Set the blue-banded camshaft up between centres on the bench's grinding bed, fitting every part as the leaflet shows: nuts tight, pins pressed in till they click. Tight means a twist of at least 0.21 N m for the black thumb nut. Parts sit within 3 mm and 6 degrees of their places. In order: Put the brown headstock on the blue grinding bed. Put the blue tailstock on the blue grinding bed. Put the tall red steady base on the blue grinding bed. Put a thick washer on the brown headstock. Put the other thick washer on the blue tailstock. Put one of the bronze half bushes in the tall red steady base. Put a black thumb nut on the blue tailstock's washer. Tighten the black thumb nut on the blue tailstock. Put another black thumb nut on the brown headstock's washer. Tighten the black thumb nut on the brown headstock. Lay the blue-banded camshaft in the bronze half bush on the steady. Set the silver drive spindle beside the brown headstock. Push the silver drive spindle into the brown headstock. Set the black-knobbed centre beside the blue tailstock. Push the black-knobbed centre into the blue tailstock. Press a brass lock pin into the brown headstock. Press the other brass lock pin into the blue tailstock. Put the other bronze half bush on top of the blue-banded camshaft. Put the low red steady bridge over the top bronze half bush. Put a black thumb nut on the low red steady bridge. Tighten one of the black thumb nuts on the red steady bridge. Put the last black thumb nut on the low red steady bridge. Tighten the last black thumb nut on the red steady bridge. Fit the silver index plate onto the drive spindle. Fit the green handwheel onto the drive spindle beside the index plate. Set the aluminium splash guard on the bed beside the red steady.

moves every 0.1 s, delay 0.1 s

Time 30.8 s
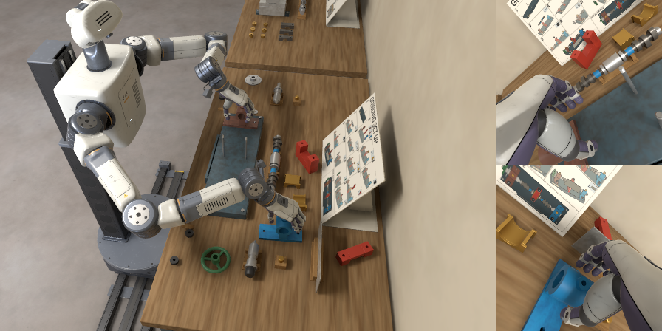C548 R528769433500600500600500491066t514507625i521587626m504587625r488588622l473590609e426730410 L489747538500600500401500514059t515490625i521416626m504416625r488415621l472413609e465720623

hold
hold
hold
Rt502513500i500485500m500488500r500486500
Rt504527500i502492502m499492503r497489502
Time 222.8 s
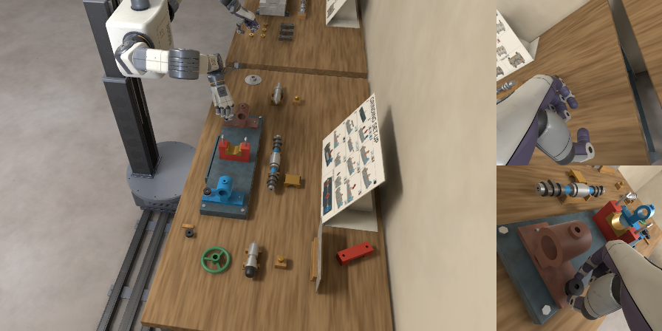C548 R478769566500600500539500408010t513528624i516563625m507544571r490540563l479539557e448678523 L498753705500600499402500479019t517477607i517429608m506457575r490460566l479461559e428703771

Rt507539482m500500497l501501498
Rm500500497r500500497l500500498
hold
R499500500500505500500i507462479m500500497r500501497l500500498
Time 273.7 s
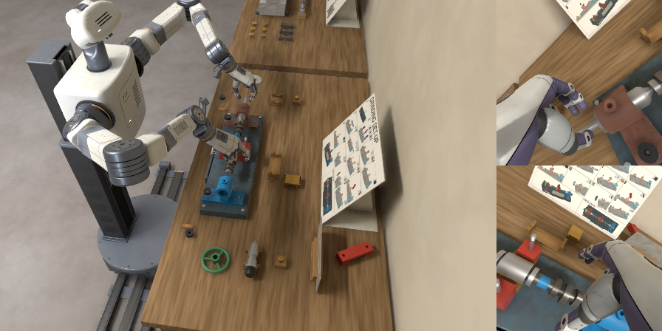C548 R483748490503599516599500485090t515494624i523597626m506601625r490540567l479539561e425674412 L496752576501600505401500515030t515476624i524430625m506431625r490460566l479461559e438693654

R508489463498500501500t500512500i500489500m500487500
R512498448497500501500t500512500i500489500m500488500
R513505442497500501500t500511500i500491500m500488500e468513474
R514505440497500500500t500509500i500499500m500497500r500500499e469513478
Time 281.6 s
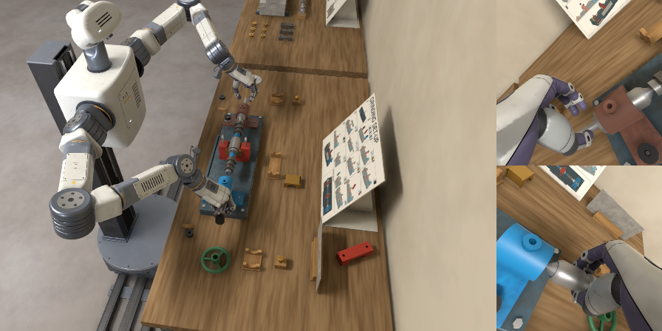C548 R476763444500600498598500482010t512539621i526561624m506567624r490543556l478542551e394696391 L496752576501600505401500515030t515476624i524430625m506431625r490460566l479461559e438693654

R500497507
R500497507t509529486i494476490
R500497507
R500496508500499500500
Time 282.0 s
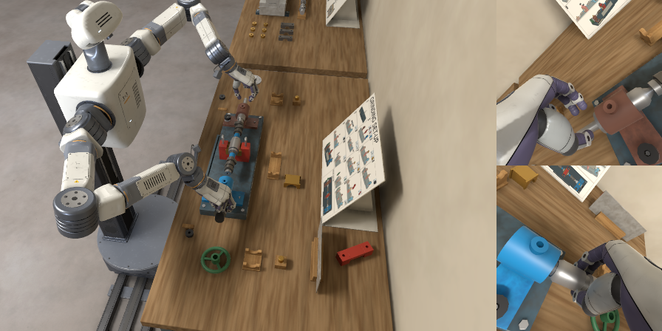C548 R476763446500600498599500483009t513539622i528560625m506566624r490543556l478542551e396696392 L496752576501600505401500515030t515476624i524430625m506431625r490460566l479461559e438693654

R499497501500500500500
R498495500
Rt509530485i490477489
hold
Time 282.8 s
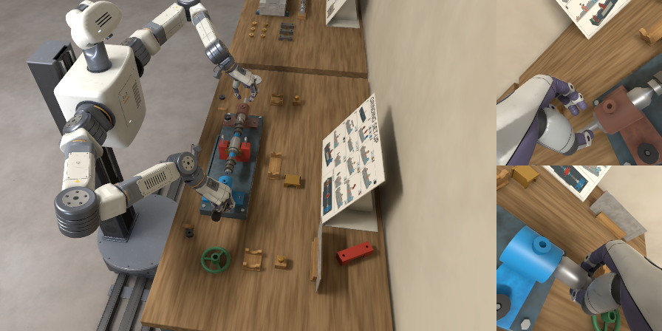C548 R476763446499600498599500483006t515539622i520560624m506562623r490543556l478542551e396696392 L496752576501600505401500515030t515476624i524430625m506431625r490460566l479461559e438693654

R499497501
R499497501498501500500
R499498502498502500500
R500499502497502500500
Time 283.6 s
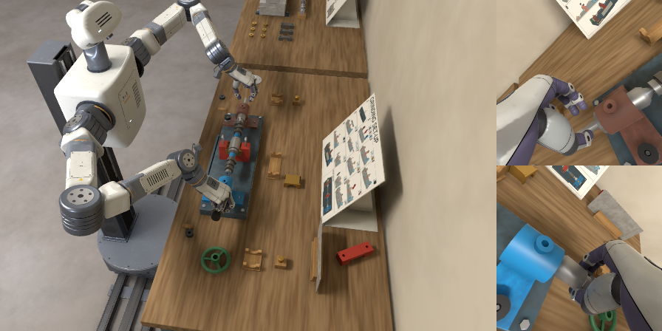C548 R476764446499600492598499481005t517540622i524559624m506562623r490543556l478542551e400695393 L496752576501600505401500515030t515476624i524430625m506431625r490460566l479461559e438693654

Rt504527486
R499498501
hold
hold
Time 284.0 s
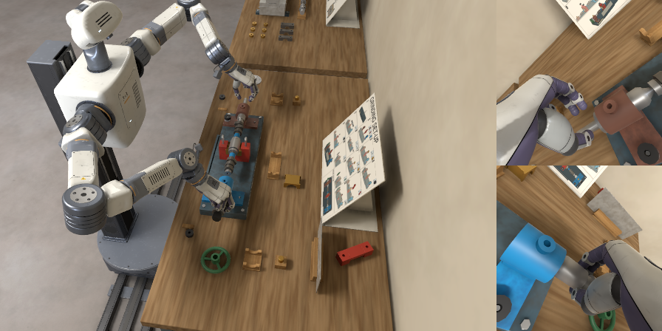C548 R476764446498600491598500480005t516541621i524559624m506562623r490543556l478542551e400695393 L496752576501600505401500515030t515476624i524430625m506431625r490460566l479461559e438693654

hold
hold
R499497501
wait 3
R499498501
hold
R499499501499499500500t504526487
R500499501498499500500
R500499502497499500500
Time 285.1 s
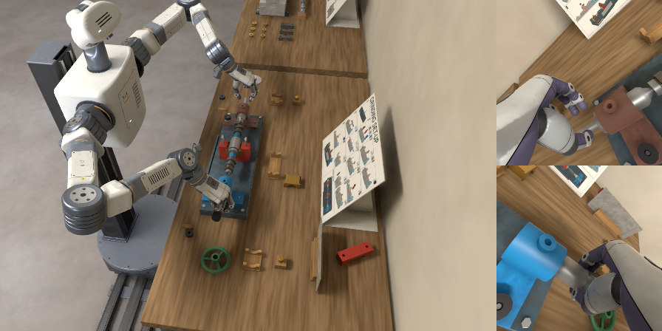C548 R475765446498599490598500481005t515541621i524558624m506562623r490543556l478542551e400695393 L496752576501600505401500515030t515476624i524430625m506431625r490460566l479461559e438693654

R501499501
R500500501498499500500
R500500501498499500500
R500499502498499500500
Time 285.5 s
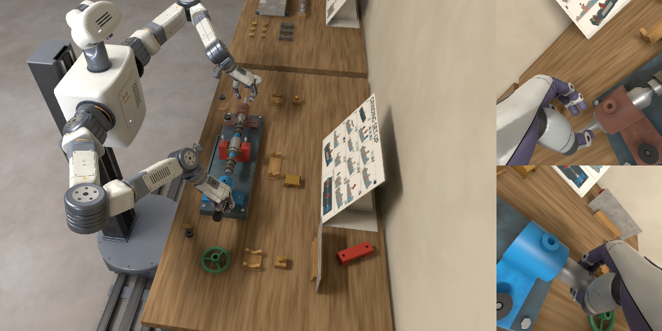C548 R475765446498599487598500482005t515541621i524558624m506563623r490543556l478542551e402695393 L496752576501600505401500515030t515476624i524430625m506431625r490460566l479461559e438693654

R501498504499499500500
R501498505
R500498506
R500497506
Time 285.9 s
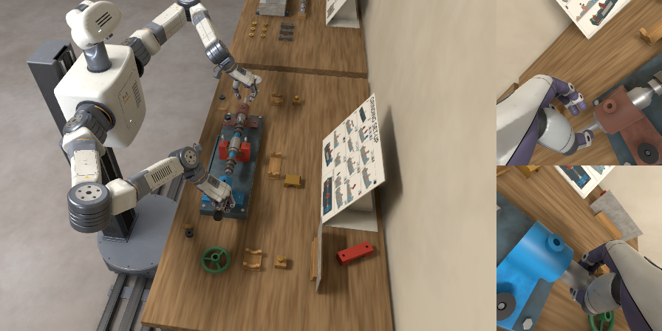C548 R476765447498599486599499483005t515541621i524558624m506563623r490543556l478542551e403694394 L496752576501600505401500515030t515476624i524430625m506431625r490460566l479461559e438693654

R500497507
R500497507
R500497506
R500497506
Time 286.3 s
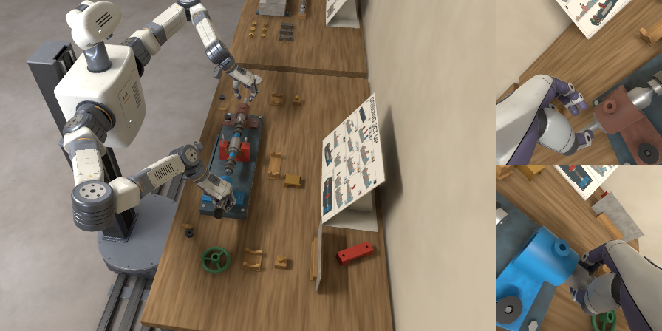C548 R476765450498599486599500483005t515541621i524558624m506563623r490543556l478542551e406694395 L496752576501600505401500515030t515476624i524430625m506431625r490460566l479461559e438693654

R500498506t505525488i495477489m499494497
R500498507
R500497507
R500497506
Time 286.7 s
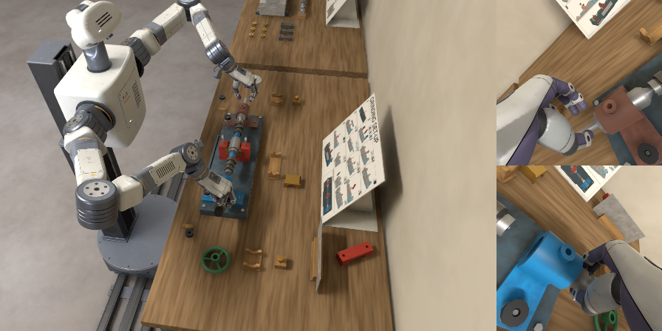C548 R476766452498599486598499483005t515541621i524558624m506562623r490543556l478542551e408693396 L496752576501600505401500515030t515476624i524430625m506431625r490460566l479461559e438693654

hold
hold
hold
R500499500t503516494i497486495m500496498
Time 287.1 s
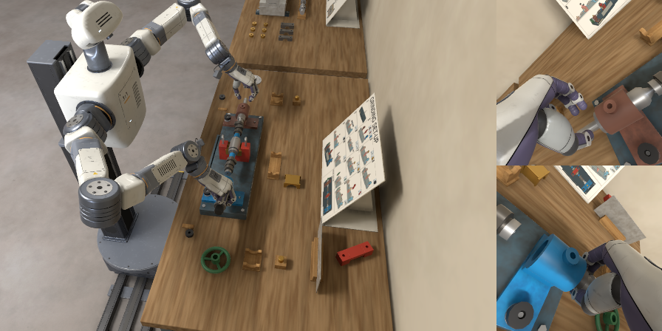C548 R477765453498599486598500483005t516541621i524558624m506562623r490543556l478542551e409693397 L496752576501600505401500515030t515476624i524430625m506431625r490460566l479461559e438693654

Rt500503499i499497499m500499499
R499499500t500498500i500502500m500502500
Rt500497500i500503500m500504500
Rt500490500i500508500m500508500r500499501l500499501
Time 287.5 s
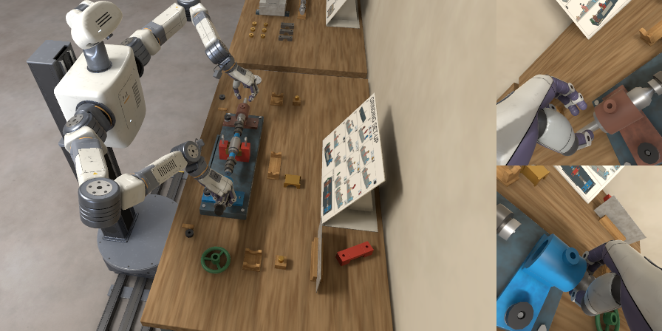C548 R477766453498599486599499483011t516537622i525561624m506565624r490543556l478542551e409693396 L496752576501600505401500515030t515476624i524430625m506431625r490460566l479461559e438693654

Rt499476502i501520501m500520501r500500503
Rt499474501i499521500r500499504l501498505
Rt500484501i499512500m500508501r500497504l501499504
R500501500t500495501i499502500m500499501r500498506l501499506
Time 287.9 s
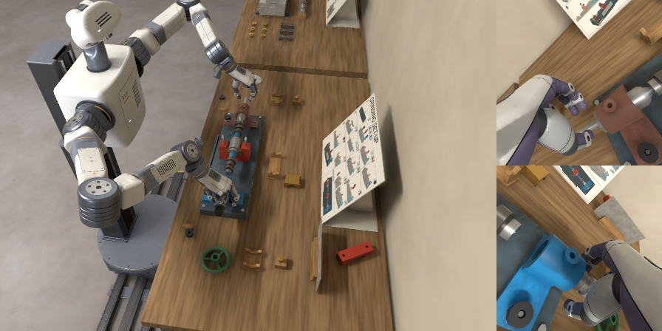C548 R476765453498599486599499483055t515513624i524582625m506583625r490541560l478540555e409693396 L496752576501600505401500515030t515476624i524430625m506431625r490460566l479461559e438693654

hold
Rl500499504
Rr500500502l500500502
R500499497501500500500
R500497490504499500500
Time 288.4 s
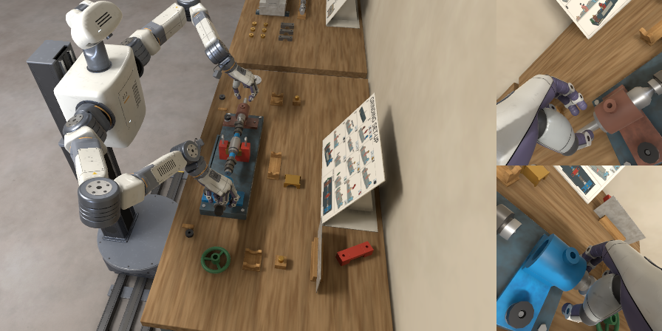C548 R476765453498599486599499483052t515513625i524580625m506581626r490540565l478539560e408693396 L496752576501600505401500515030t515476624i524430625m506431625r490460566l479461559e438693654

R499496482506499499500
R498495477507499499500
R498495477507498498500
R499494479506498499500
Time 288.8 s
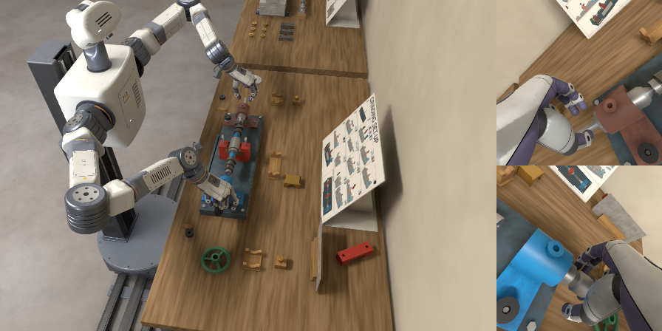C548 R476764447499600494599500484052t515513625i524580625m506580626r490540566l478539560e396697392 L496752576501600505401500515030t515476624i524430625m506431625r490460566l479461559e438693654

R499496484505499499500
R500498491
hold
hold
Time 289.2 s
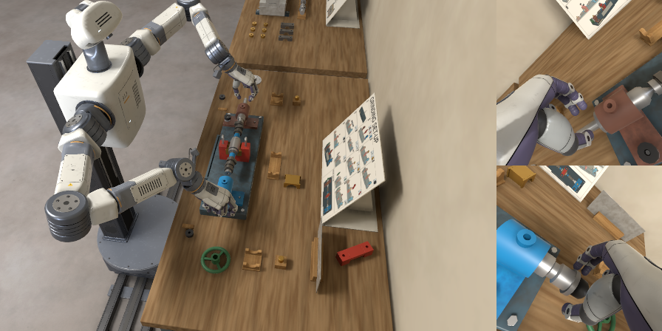C548 R476763441501600500599499486052t515513625i524580625m506580626r490540566l478539560e390698390 L496752576501600505401500515030t515476624i524430625m506431625r490460566l479461559e438693654

hold
hold
Rt500503500i500496500m500496500
Rt500505500i500495500m500494500
Ri500495500
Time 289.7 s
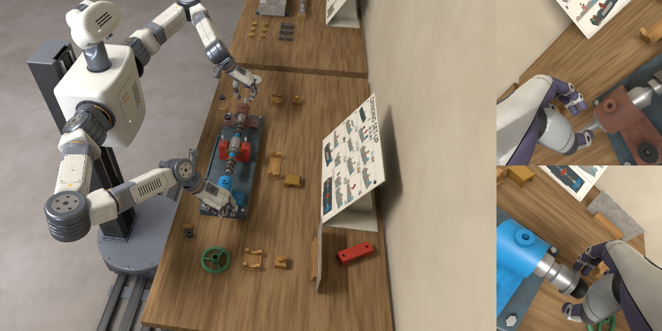C548 R476763441501600499599499485047t515515625i524577625m506577626r490540566l478539560e390698390 L496752576501600505401500515030t515476624i524430625m506431625r490460566l479461559e438693654

Rt500505500i500495500m500494500
Rt500505500i500495500m500494500
Rt500505500i500495500m500494500
Rt500505500i500495500m500494500
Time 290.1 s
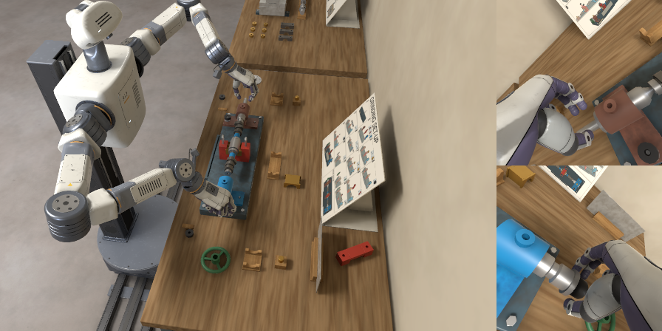C548 R476763441500600499599499485034t515521625i524571625m506570626r490540566l478539560e390698390 L496752576501600505401500515030t515476624i524430625m506431625r490460566l479461559e438693654

Rt500506500i500495500m500494500
Rt500506500i499500500m500494500
Rt500501500m500494500
Rt500505499i499497499m500498499
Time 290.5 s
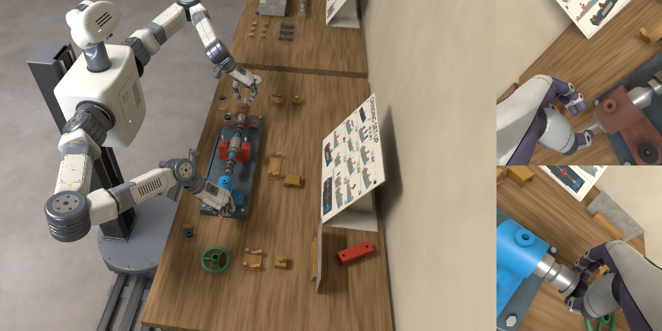C548 R476763441500600499599499485028t515524625i524570626m506565626r490540566l478539560e390698390 L496752576501600505401500515030t515476624i524430625m506431625r490460566l479461559e438693654

Rt501511497i500493498m500496497r500500499l501500498
Rt501518495i500491498m500493496r500500497
Rt502520494i499490498m500491496l501500497
Rt501519495r500500497
Rt501518495r500500497l501500497
hold
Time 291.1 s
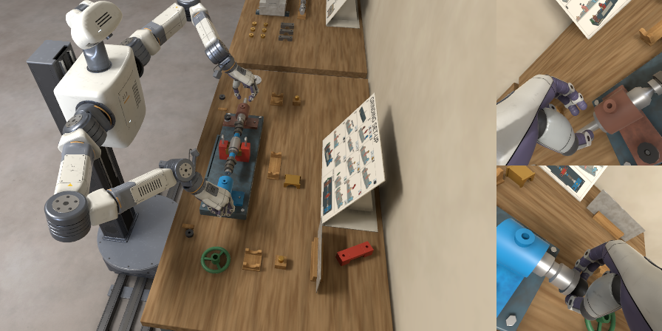C548 R476763441500600499599500485025t515526624i523568625m507564625r490540561l479539555e390698390 L496752576501600505401500515030t515476624i524430625m506431625r490460566l479461559e438693654

Rr500500497l500500498
Ri500492498r500501497l500500498
hold
Rr500501498l500501498
R500499501
R500498503499499500500
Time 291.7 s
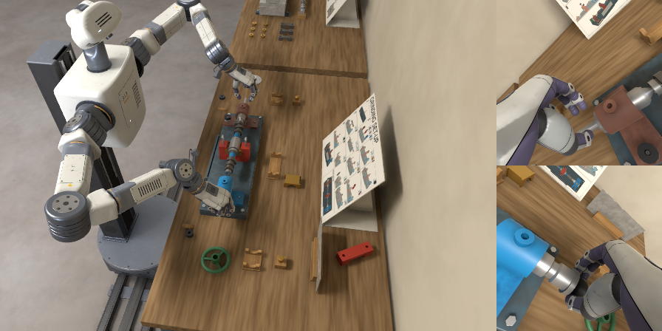C548 R476763441500600499599500485025t515526624i523567625m507565625r490541558l479540553e390698390 L496752576501600505401500515030t515476624i524430625m506431625r490460566l479461559e438693654

R500496505496499501500r500501499l500501499e508491502
R501495506495499501500
R501496507
R501498507r499501499l500501499
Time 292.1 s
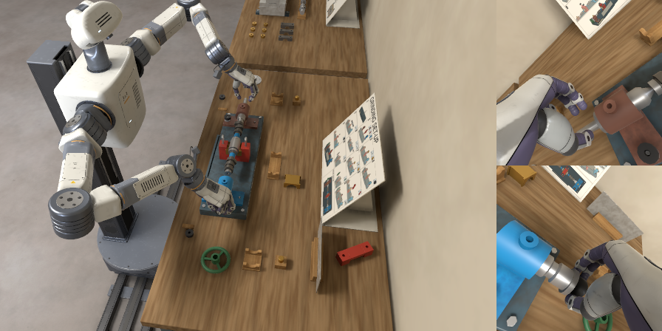C548 R476762443499600495599500486025t516526624i523567625m507565625r490542557l478541551e394696391 L496752576501600505401500515030t515476624i524430625m506431625r490460566l479461559e438693654

R500499507
R501498507
R501498507
R501498507
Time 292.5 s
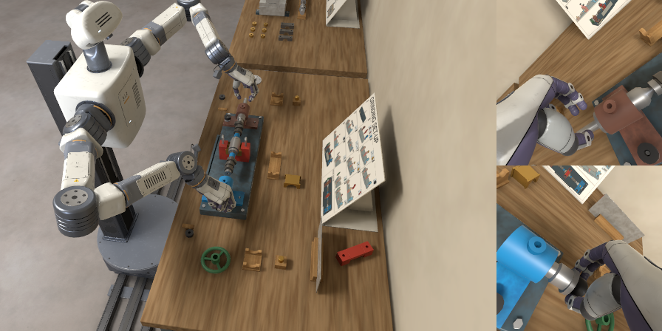C548 R477762445499600495599500486025t516526624i523567625m507565625r490542556l478542551e396695392 L496752576501600505401500515030t515476624i524430625m506431625r490460566l479461559e438693654

R500498507
R500498507
R501499507
R501499507
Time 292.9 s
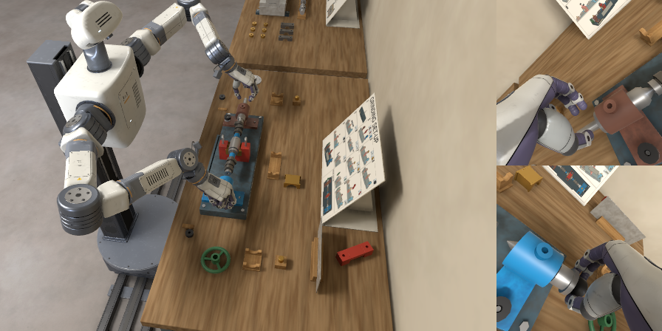C548 R477762448499600495599500486025t516526624i523567625m507565625r490542556l478542551e399694393 L496752576501600505401500515030t515476624i524430625m506431625r490460566l479461559e438693654

R501499507
R500498507
R500499506
R500499506
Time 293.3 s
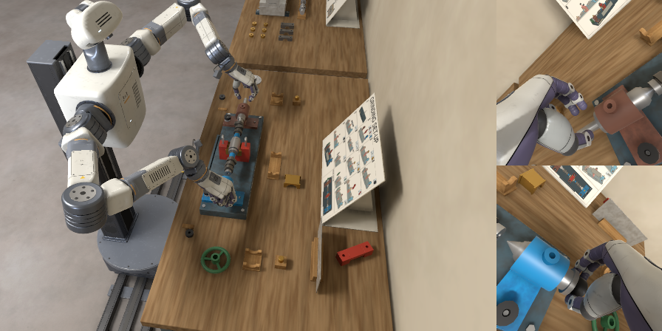C548 R477762450499600495599500486025t516526624i523567625m507565625r490542556l478542551e401694393 L496752576501600505401500515030t515476624i524430625m506431625r490460566l479461559e438693654

R501499507
R501498507
R501498507
R500499507
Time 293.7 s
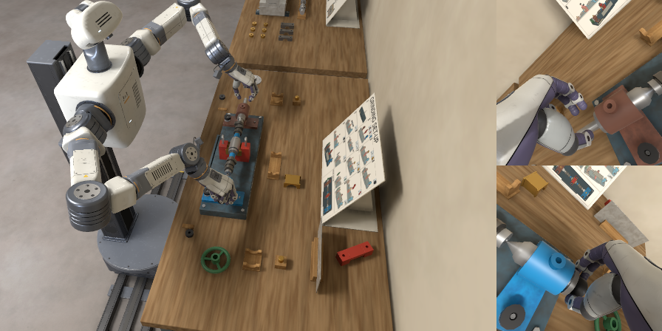C548 R478762453499600494599500486025t516526624i523567625m507565625r490542556l478542551e403693394 L496752576501600505401500515030t515476624i524430625m506431625r490460566l479461559e438693654

R500499507
R500499506
R500499505
hold
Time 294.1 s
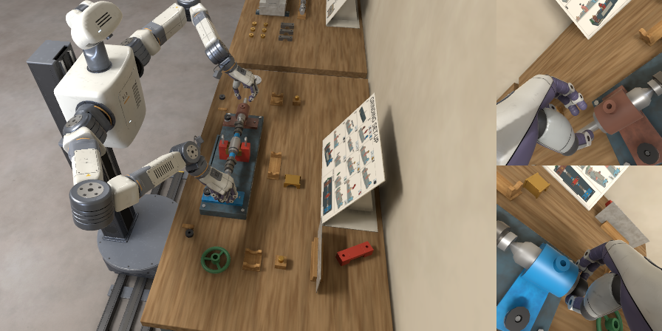C548 R478762454499600494599500486025t515526624i523567625m506565625r490542556l478542551e405693395 L496752575501600505401500515030t515476624i524430625m506431625r490460566l479461559e438693654

R500498504
hold
R500498501500500500500
hold
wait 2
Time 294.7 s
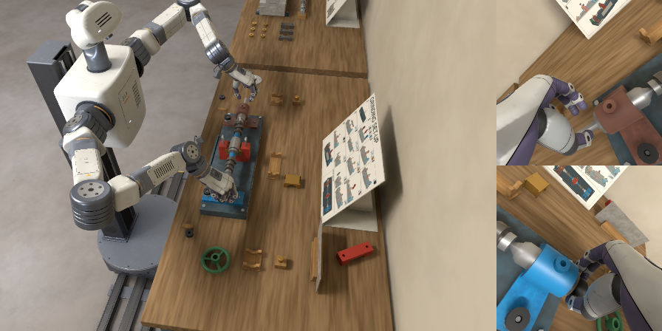C548 R478762454499600494599500485025t515526624i523567625m506565625r490542556l478542551e405693395 L496752576501600505401500515030t515476624i524430625m506431625r490460566l479461559e438693654

hold
R500499501500500500500
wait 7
R500500500t501513497i500495499m499493498
Rt500504499i500499499m500498499
Rt500499500i500501500m500501500
Rt500497500i500503500m500503500
Rt500495500i500505500m500506500
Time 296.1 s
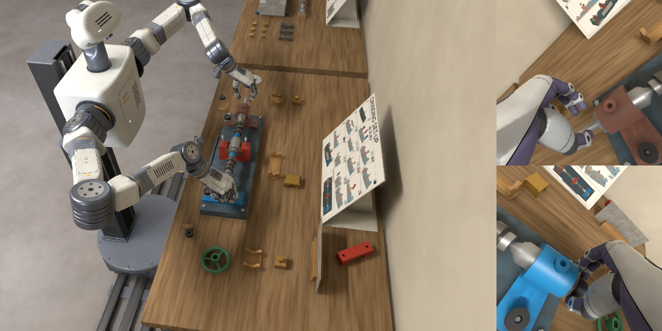C548 R478762454499600494599500485029t515524625i523569625m506566625r490542556l478542551e405693395 L496752576501600505401500515030t515476624i524430625m506431625r490460566l479461559e438693654

Rt500492500i500509500m500510500r500498503l500499501
Rt500495500i500507500m500508500r500498506l501498505
R500500500i500502500m500504500r500499505l501497505
Rr500500503l501498505
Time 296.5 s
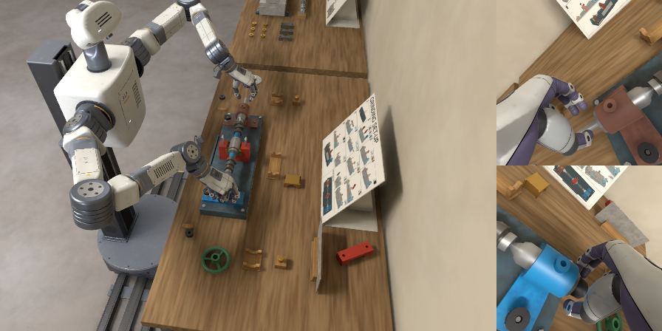C548 R478762454499600494599500485043t515518625i523577625m506576625r490540561l478540555e405693395 L496752576501600505401500515030t515476624i524430625m506431625r490460566l479461559e438693654

Rr500500502l500500503
Rr500500502l500501503
Rr500500502l500500502
R500498501r500500502
R500491502500499500500r500500502
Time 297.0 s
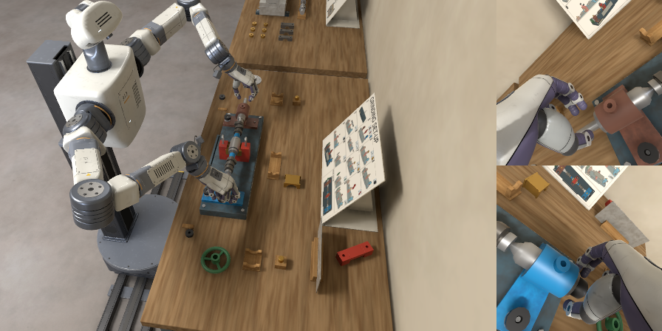C548 R478762454499600494599500485043t515518625i523576625m506575625r490541564l478539559e405693395 L496752576501600505401500515030t515476624i524430625m506431625r490460566l479461559e438693654

R500483504r500500502l501500501
R500476503
R499475502
R499478500
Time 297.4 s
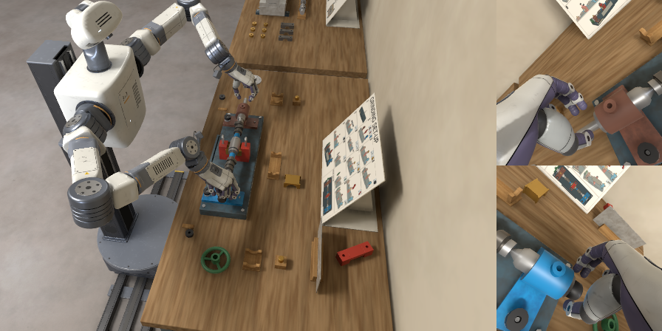C548 R478755455499600494599500486043t515518625i523576625m506575625r490541566l479539560e404690395 L496752576501600505401500515030t515476624i524430625m506431625r490460566l479461559e438693654

R500484500
hold
R500497500
hold
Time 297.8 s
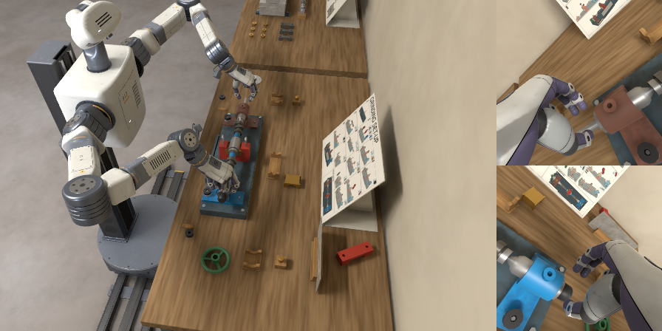C548 R478750455499600494599500486043t515518625i523576625m506575625r490541566l479539560e403689395 L496752576501600505401500515030t515476624i524430625m506431625r490460566l479461559e438693654

hold
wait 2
R501500500
R502501500
hold
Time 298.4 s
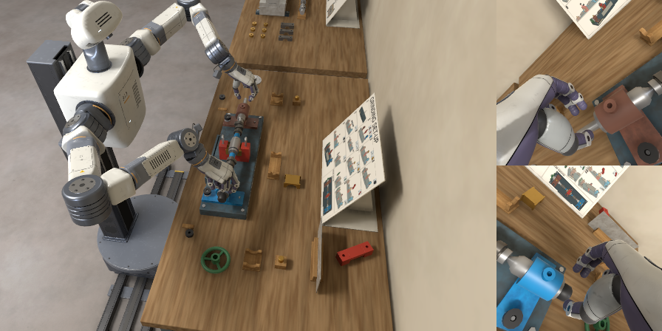C548 R478750455499600494599500486043t515518625i523576625m506575625r490541566l479539560e403689395 L496752576501600505401500515030t515476624i524430625m506431625r490460566l479461559e438693654

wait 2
Li500500501
Lt500504501i500494502m500505497
Lt500516502i497482503m499517485
Lt500528501i496471500m499525466
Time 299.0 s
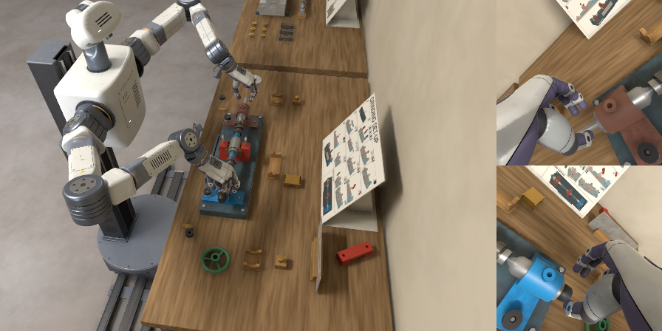C548 R478750455499600494599500486043t515518625i523576625m506575625r490541566l479539560e403689395 L496752576501600505401500515035t515481626i523423627m506438620r490460566l479461559e438693654

Lt500530498i493472497m500518462
Lt500522497i494482496m501507468
Lm501501483
Lm500501492
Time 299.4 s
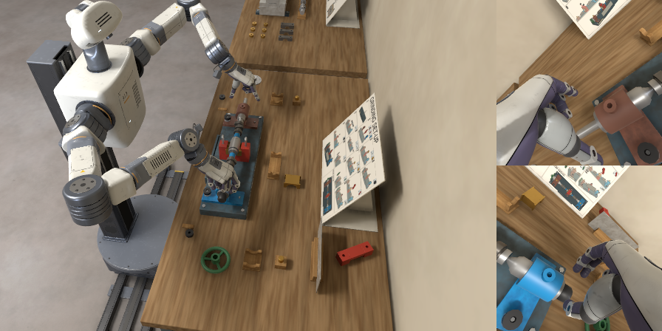C548 R478750455499600494599500486043t515518625i523576625m506575625r490541566l479539560e403689395 L496752576501600505401500515070t515511623i516395624m506456578r490460566l479461559e438693654

Lm500500497
Lm500500498
hold
L503500502t500487502i499514502
L513500507t500484502i499518502
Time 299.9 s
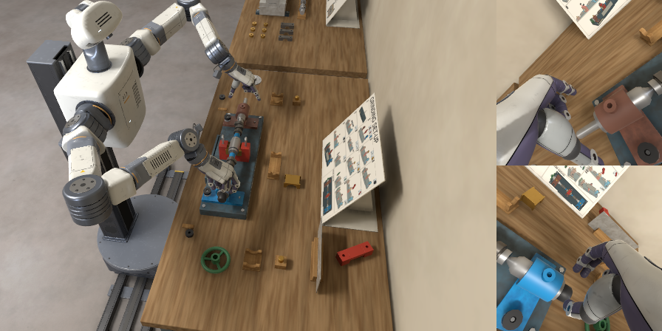C548 R478750455499600494599500486043t515518625i523576625m506575625r490541566l479539560e403689395 L496752576501600505401500515068t515510624i515398624m506457574r490460566l479461559e438693654

L526501514499500500500t500485501i500515501
R500500500 L539501521t500490500i500511500
L547502526t500491500i500511500
L552501529499500500500t500489500i500511500
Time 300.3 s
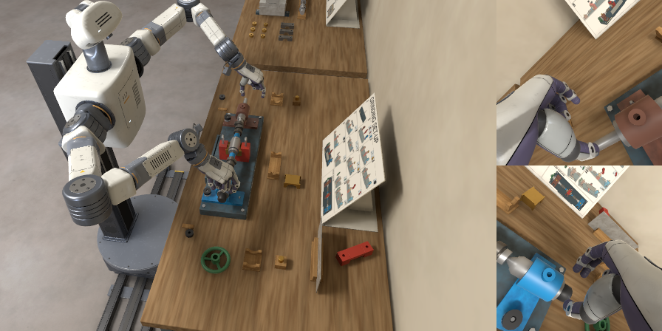C548 R478750455499600494599500486043t515518625i523576625m506575625r490541566l479539560e403689395 L509752583501600504401500515040t515492625i515417626m506457574r490460566l479461559e438695654

L552501530498500500500t500490500i500511500e508499494
L553501530t500491500i500505500e512499491
L553501529t500492500i500506500e515499488
L553502529499499500500t500497499i500508499e519502485
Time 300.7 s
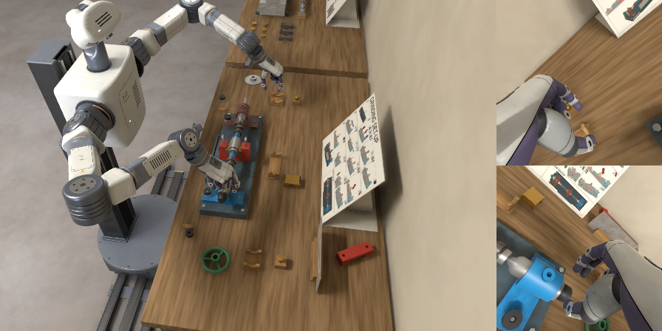C548 R478750455499600494599500486043t515518625i523576625m506575625r490541566l479539560e403689395 L527752593500600503401499515026t515482625i515426626m506457574r490460566l479461559e441694652

L552504529i500502500e520502483
L550509528498500499500t501492498i501508498e523506481
L542517524499500499500t500500501i500499500
L530528517t500496500i500504499
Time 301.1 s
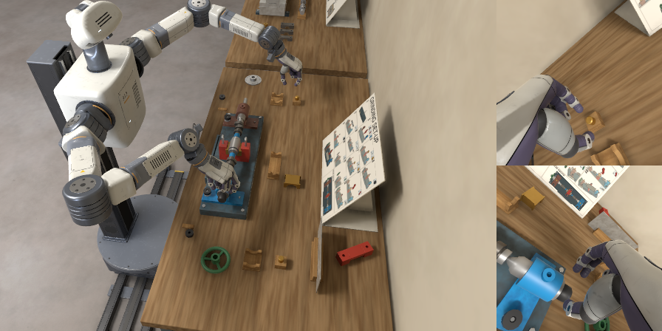C548 R478750455499600494599500486043t515518625i523576625m506575625r490541566l479539560e403689395 L549756605500600500401500515015t516476624i516434625m506457574r490460566l479461559e451697644

L519534510t499501501i499496501
L509533504
L503525502
L500514500
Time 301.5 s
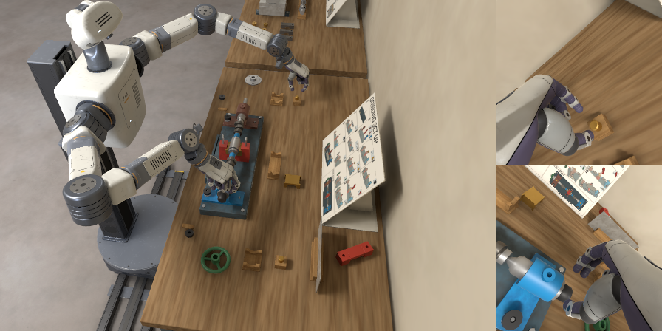C548 R478750455499600494599500486043t515518625i523576625m506575625r490541566l479539560e403689395 L554768608500600501401500514018t515477625i515430625m506457574r490460566l479461559e455703640

hold
hold
L500509500
L500517500
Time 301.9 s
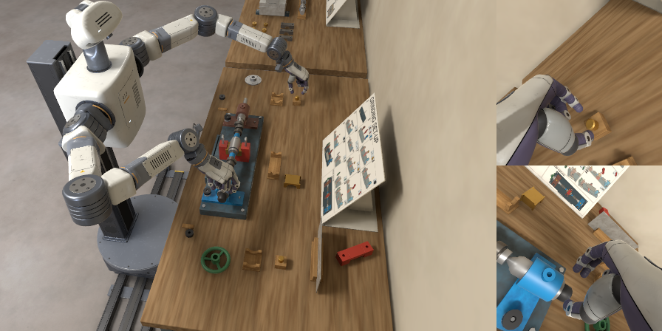C548 R478750455499600494599500486043t515518625i523576625m506575625r490541566l479539560e403689395 L554770608500600501401500514018t515477625i515430625m506457574r490460566l479461559e455703640

L500521500
L500517500e503505497
L500510500e502502498
L500504500e501501499
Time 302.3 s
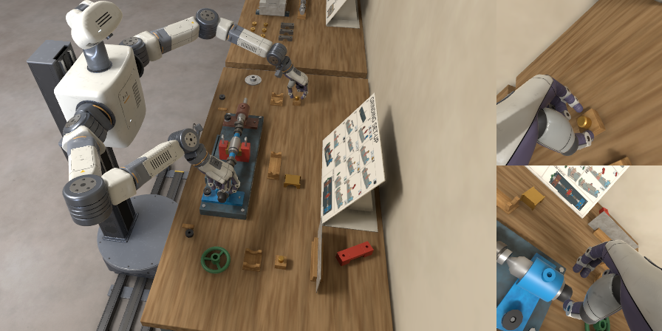C548 R478750455499600494599500486043t515518625i523576625m506575625r490541566l479539560e403689395 L554777608500600501401500514018t515477625i515430625m506457574r490460566l479461559e456706639

Le499499500
hold
hold
hold
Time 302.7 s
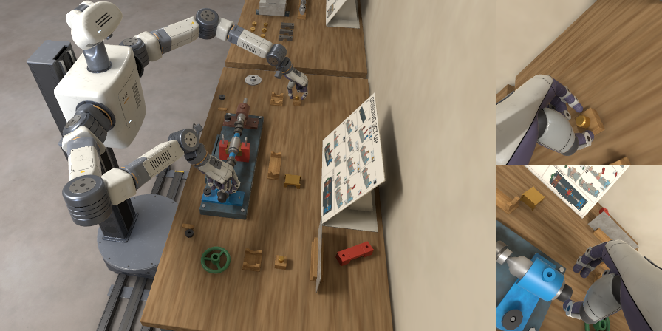C548 R478750455499600494599500486043t515518625i523576625m506575625r490541566l479539560e403689395 L554777608500600501401500514018t515477625i515430625m506457574r490460566l479461559e456706639

Lt500493500i500505500
hold
Lt500493500i500506500
Lt500495500i500506500
Lt500495500i500506500
